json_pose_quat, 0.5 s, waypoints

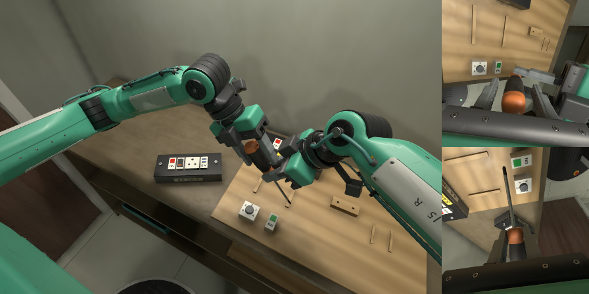R 507 -228 195, 0 56 -83, -100 1 1, 26. L 507 -199 225, 0 -58 -82, -1 -82 58, 57. Base. Camera 195 -291 635, 56 34 -76, 48 -88 -4
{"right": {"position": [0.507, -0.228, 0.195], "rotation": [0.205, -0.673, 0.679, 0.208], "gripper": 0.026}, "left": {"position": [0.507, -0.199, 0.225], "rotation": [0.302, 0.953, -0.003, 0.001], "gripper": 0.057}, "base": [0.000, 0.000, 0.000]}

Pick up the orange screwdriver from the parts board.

{"right": {"rotation": [0.206, -0.673, 0.679, 0.208], "gripper": 0.014}, "left": {"position": [0.507, -0.198, 0.224], "rotation": [0.306, 0.952, -0.002, -0.001], "gripper": 0.019}}
